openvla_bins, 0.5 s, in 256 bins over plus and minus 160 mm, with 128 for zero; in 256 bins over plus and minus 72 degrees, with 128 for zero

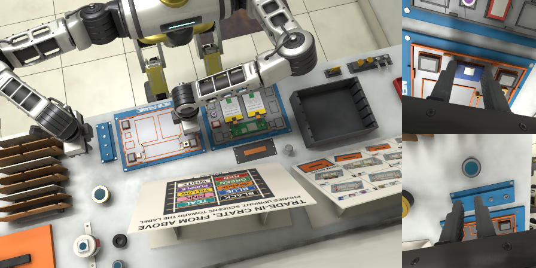R -331 28 950, 2 29 96, -24 -93 29, 16. L -35 -28 1026, 3 29 96, 24 93 -29, 35. Base. Camera 989, -2 -29 -96

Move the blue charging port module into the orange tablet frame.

128 128 128 128 128 128 38 128 129 131 128 128 128 73 128 128 128
